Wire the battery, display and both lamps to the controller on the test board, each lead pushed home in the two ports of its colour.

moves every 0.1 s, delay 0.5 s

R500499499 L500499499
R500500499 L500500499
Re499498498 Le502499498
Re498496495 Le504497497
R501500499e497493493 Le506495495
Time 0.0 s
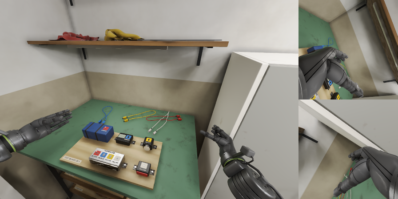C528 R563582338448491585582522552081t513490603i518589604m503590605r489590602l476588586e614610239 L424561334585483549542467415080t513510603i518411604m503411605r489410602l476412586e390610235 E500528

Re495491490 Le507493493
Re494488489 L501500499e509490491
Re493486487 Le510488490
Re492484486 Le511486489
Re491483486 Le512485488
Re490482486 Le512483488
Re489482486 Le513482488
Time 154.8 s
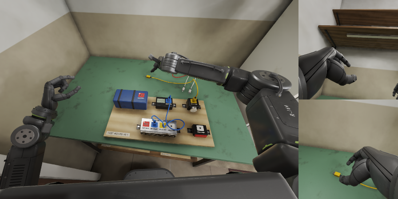C554 R507603382447581527535492593021t512516605i513563605m505537562r491534555l482533550e587565307 L433574323567516572537577448015t513480605i513441605m506463562r492466555l482467550e411615212 E497553

R500525502501500502500
R500513500
hold
hold
hold
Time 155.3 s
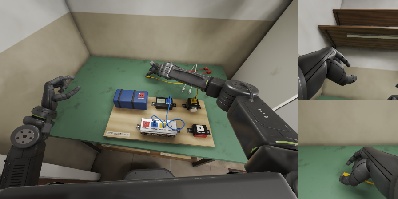C554 R501621394433570523533500594021t512516605i513563605m505537562r491534555l482533550e575576309 L433574323567516572537577448015t513480605i513441605m506463562r492466555l482467550e411615212 E497553

hold
R502504501t501507500i500495500
R502508503
R502513503t500507500i500495500
R501515502t500505500i500495500
R501511500t500504500i500495500
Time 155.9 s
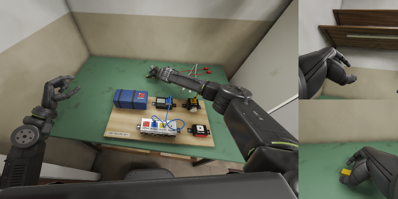C554 R501626395432569524533500594021t512516605i513563605m505537562r491534555l482533550e573580308 L433574323567516572537578449015t513480605i513441605m506463562r492466555l482467550e411615212 E497553

R501506499500500500500t500505500i500495500
Rt500505500i501494500
Rt500505500i501494500
R501500499t500506498i501493498
Rt501515495i502485495m500500498r500500498l500500498
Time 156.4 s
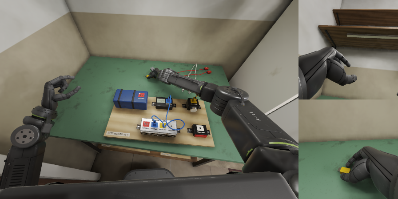C554 R501630396432569524533500594009t513525605i513556606m505536562r491534555l482533550e571582308 L433574323567516572537578448015t513480605i513441605m506463562r492466555l482467550e411615212 E497553

Rt501522491i503478491m500500497
Rt502523491i504478491r500500497l501500498
Rm500500497l501501498
Rm500500497r500500498
Rr500500498l500500498
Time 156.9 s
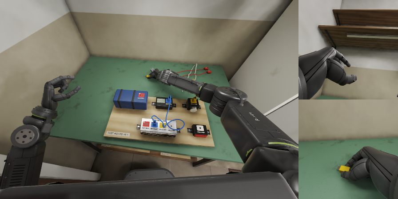C554 R502631396432569524533500594004t513528605i513552606m505537562r491534555l482533550e571582308 L433574323567516572537578449015t513480605i513441605m506463562r492466555l482467550e411615212 E497553

hold
R501498499m500500497r500500498l500500498
R502487497502498499500t501519493i503482493r500500498
R503474494504496499500t500514496i502487496r500501498l500501498
R504466493509491498500t501512497i502489497m500500498r500501498
